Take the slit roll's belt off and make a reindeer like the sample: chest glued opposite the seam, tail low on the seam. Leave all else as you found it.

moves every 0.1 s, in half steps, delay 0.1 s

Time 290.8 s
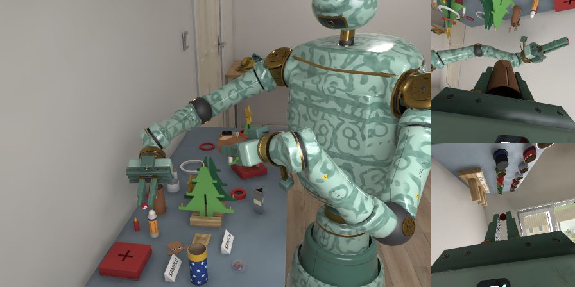C524 R452623442499542409600500498014e482604559 L506592452445531577419500442045e589623418

hold
R506524515517496506500
R512550531534492511500
R518572546549488517500
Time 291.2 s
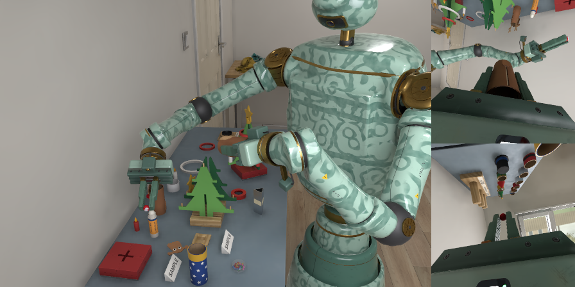C524 R453627444499549413600503500014e481603559 L506592452445531577419500442045e589623418

R522582554557484518500
R522588560561482518500e488470486
R523590561563478516500
R521588564562476514500
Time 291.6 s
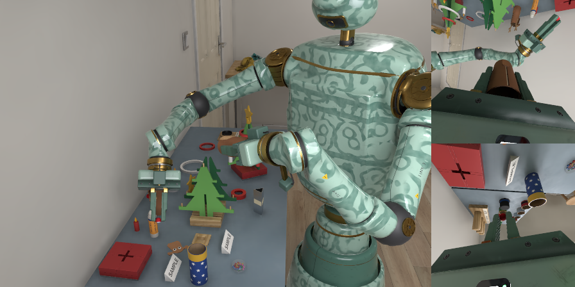C524 R458644455499579439598512515014e479598559 L506592452445531577419500442045e589623418

R523586563564476511500
R523582563564476507500
R523578561561476506500
R517560548547480504500
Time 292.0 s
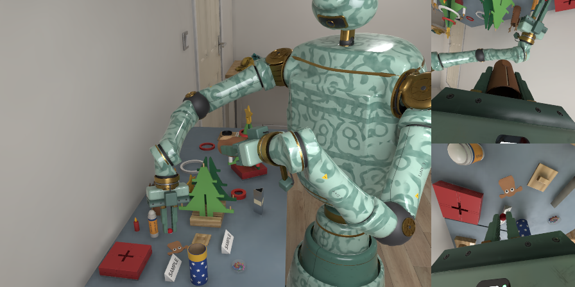C524 R463665470500599485592506539014e480597547 L506592452445531577419500442045e589623418

R512538531533486502500
R506518515516492502500
R505506505
R502500502502500500500
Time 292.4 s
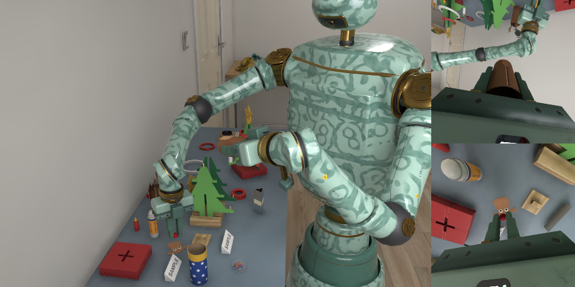C524 R464670474499600500589501546014e481597542 L506592452445531577419500442045e589623418

hold
hold
hold
R494528515500502500500
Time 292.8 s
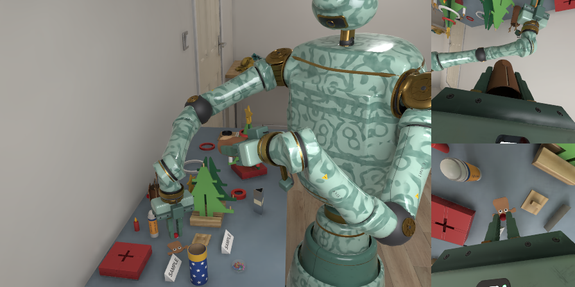C524 R464670474500600500589500546014e481597542 L506592452445531577419500442045e589623418

R489554526
R493552521500502500500
R497528506
R500516500
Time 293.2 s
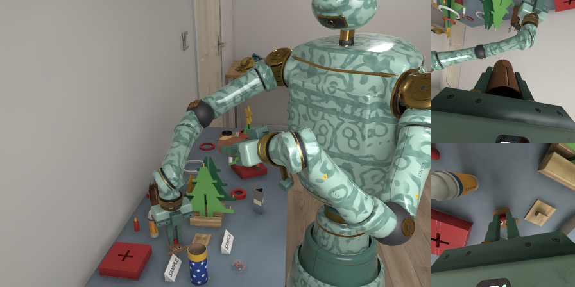C524 R463679477500600500590500545014e483602543 L506592452445531577419500442045e589623418

R500514500
R500508502
L500500502
hold
hold
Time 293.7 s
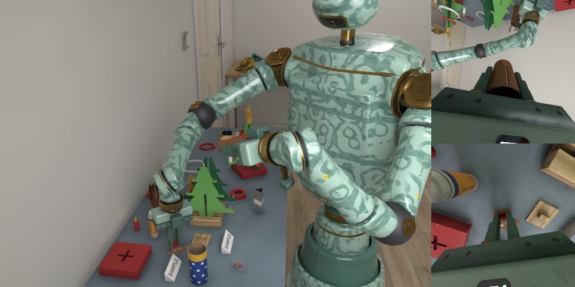C524 R463680477500600500589500545014e483603543 L506592452445531577419500442045e589624418

hold
hold
hold
hold
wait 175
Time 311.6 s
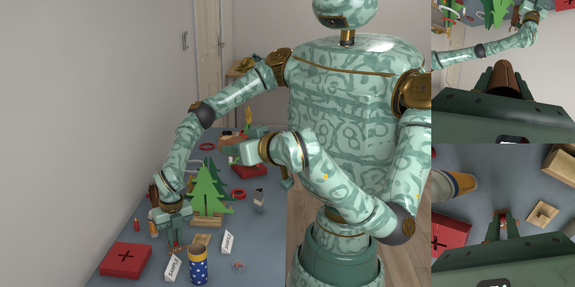C524 R463680477500600500590500545014e483603543 L506592452445531577419500442045e589623418

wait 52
R500502502
R500496502
R500486502
R500476502
R502464500
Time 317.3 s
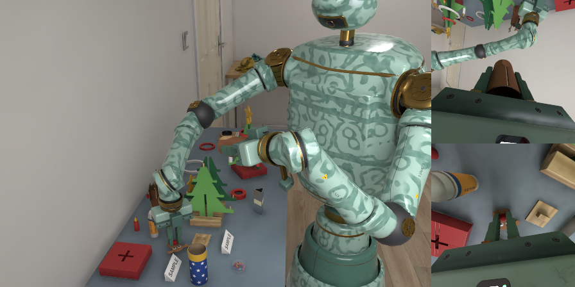C524 R462679477500600500589500545014e483602543 L506592452445531577419500442045e589624418

R502460500
R500470500
hold
hold
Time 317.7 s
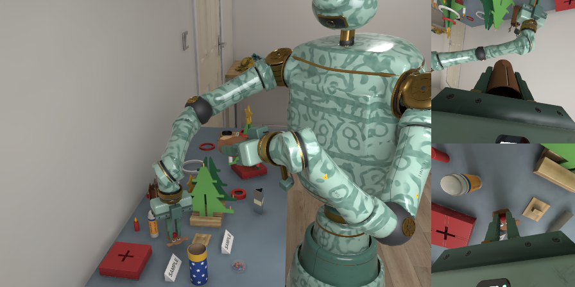C524 R463672477500600500590500545014e481599545 L506592452445531577419500442045e589623418

hold
hold
R500482500
R500462500
R496444503
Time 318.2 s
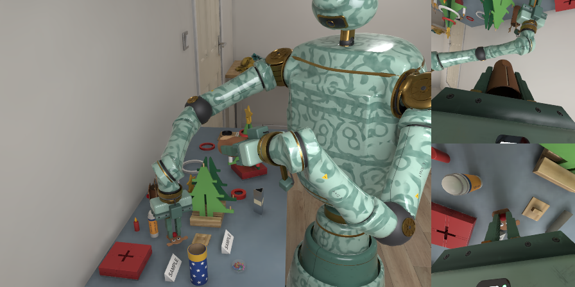C524 R462670477500600500590500545014e480597546 L506592452445531577419500442045e589623418

R491436507e484462514
R476428513500496498500e482456519
R465428521500492498500
R450438531500492500500
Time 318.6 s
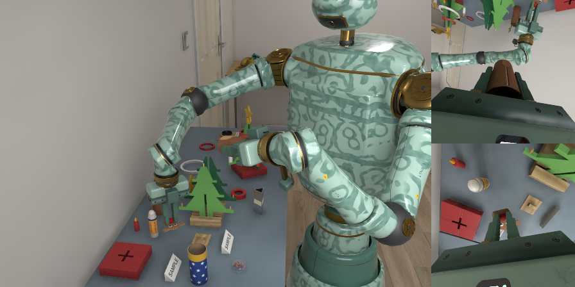C524 R459656479500600500589500546014e477589549 L506592452445531577419500442045e589624418

R442452536500494500500
R450474531500494500500
R463490523
R482498513
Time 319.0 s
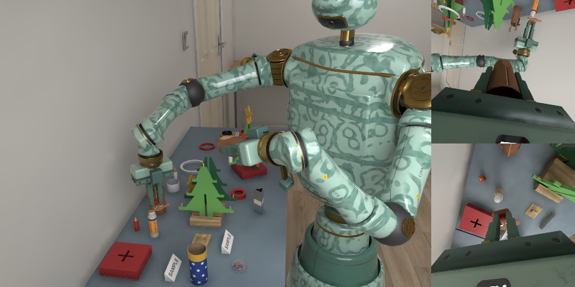C524 R448648486500600499586500551014e475586553 L506592452445531577419500442045e589624418

hold
hold
hold
hold
R495514509
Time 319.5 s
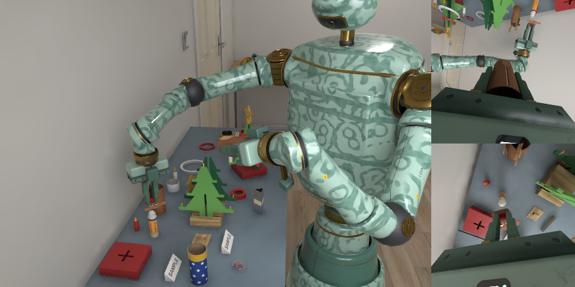C524 R447648487500600500586500551014e475586553 L506592452445531577419500442045e589624418

R492530515
R492540515
R495538511
R499528506
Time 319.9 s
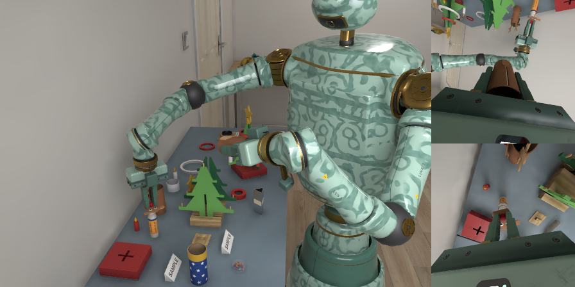C524 R445655489500600500586500551014e476589554 L506592452445531577419500442045e589624418

R500516502
R502506500
R502502500
hold
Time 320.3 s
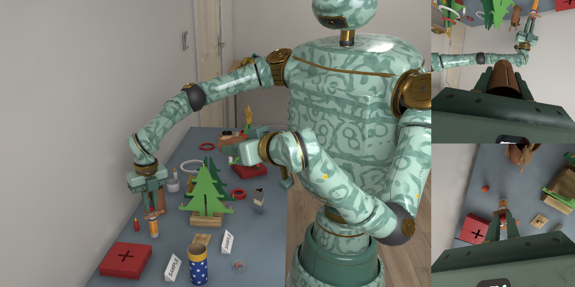C524 R445657490500600500586501551014e476590554 L506592452445531577419500442045e589624418

hold
hold
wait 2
R502486500
R504466497
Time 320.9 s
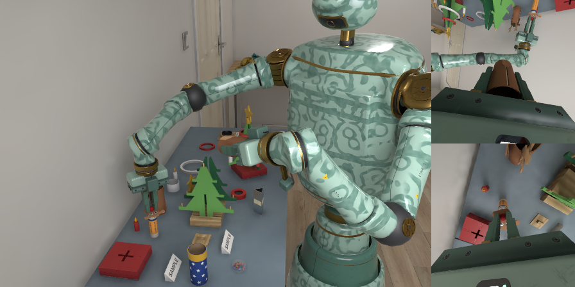C524 R445657490500600500586500551014e476590554 L506592452445531577419500442045e589624418

R512442484497496496500
R526428470493494491500
R538420456488492489500
R546420449486490488500
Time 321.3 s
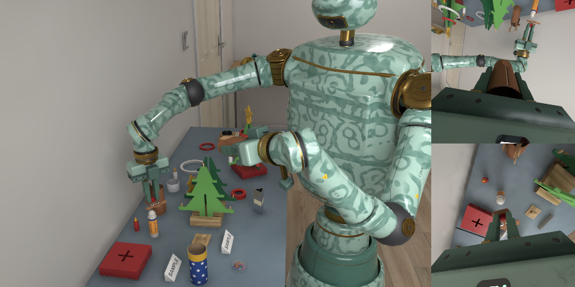C524 R450643484504600495584499554014e475584554 L506592452445531577419500442045e589624418

R547420447486490486500
R549416445486490486500
R549416447486490488500
R547416447486490488500
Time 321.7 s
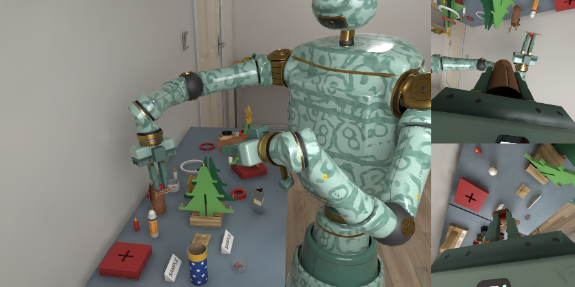C524 R460626473514598486580497560014e475578550 L506592452445531577419500442045e589624418

R547418447484490488500
R547418447484490488500
R547416447484492488500
R549416445484492488500
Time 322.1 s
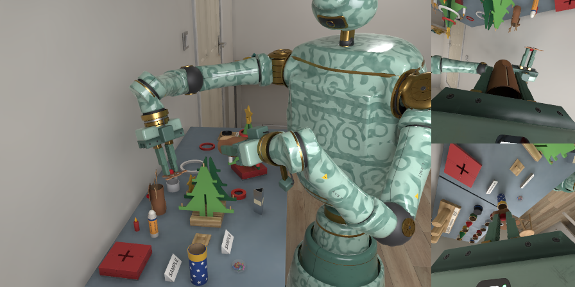C524 R470608462523594476575498566014e475571543 L506592452445531577419500442045e589624418

R549416445484490488500
R546420449484490488500
R535438461487494492500
R525460474491496495500
